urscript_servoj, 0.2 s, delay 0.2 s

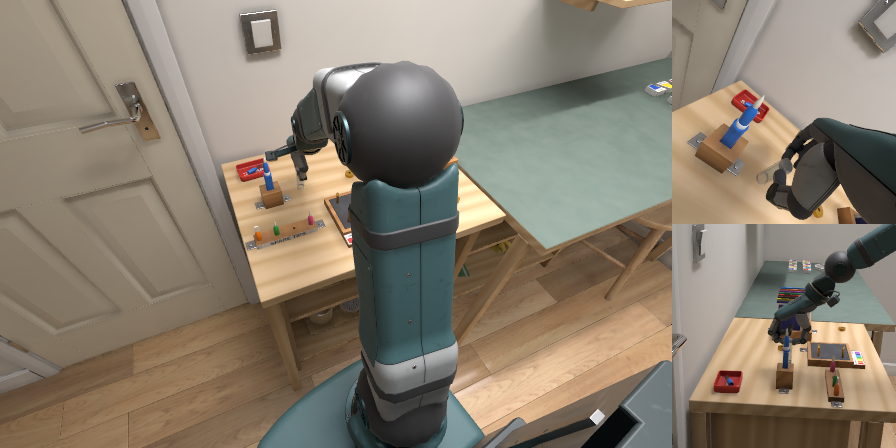R joints 15 15 111 17 0, 592 -125 893, 0 0 -100, 97 -26 0, 6, tips 18 31 106, 18 61 108, 7 44 70. Torso joints 474. Camera 7 132 1424, 56 -35 -75, -53 -85 0
servoj([0.2588, 0.2553, 1.9368, 0.2992, 0.0017])
rq_move(240)
set_thumb([0.018, 0.031, 0.106])
set_index([0.018, 0.061, 0.108])
set_middle([0.007, 0.044, 0.070])
set_torso([0.474])

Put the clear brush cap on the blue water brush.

servoj([0.2296, 0.1553, 1.8017, 0.5361, 0.0009])
rq_move(255)
set_thumb([0.018, 0.036, 0.105])
set_index([0.019, 0.055, 0.106])
set_middle([0.007, 0.044, 0.065])
